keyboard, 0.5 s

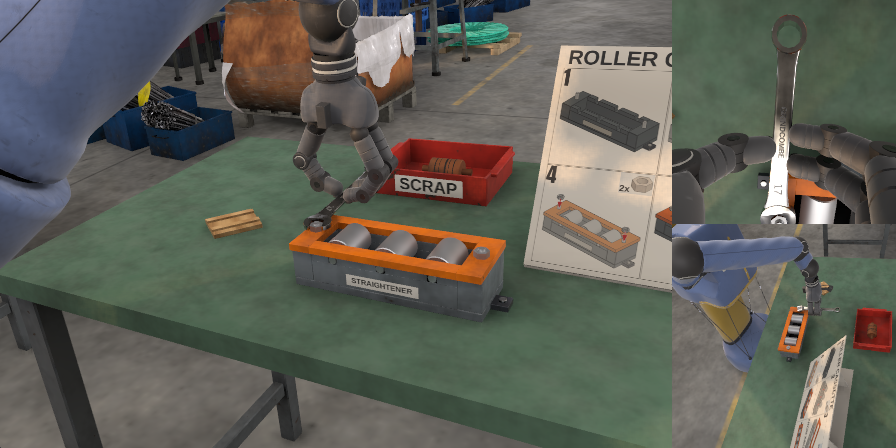R -16 377 913, 1 100 7, 88 2 -47, 10, tips 0 -19 160, 15 13 160, -15 13 160. Base. Camera 1306, -4 42 91, 100 8 0

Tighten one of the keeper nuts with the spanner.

> d8 s5 e5 j1 x10 thumb 0 -5 2 index 0 2 1 middle 0 3 1
